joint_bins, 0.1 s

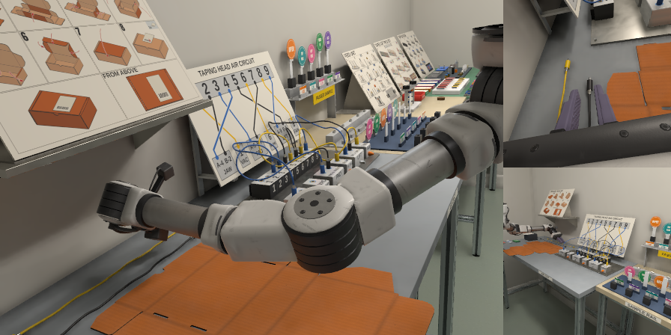R joints -60 70 81 67 56 77 81, 837 92 52, 15 -82 -56, -98 -17 0, 22. Torso joints 664. Base. Camera 219 797 458, 50 -81 -30, -86 -50 -9

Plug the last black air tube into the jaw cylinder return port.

135 128 128 121 128 133 134 38 128 128 128 128
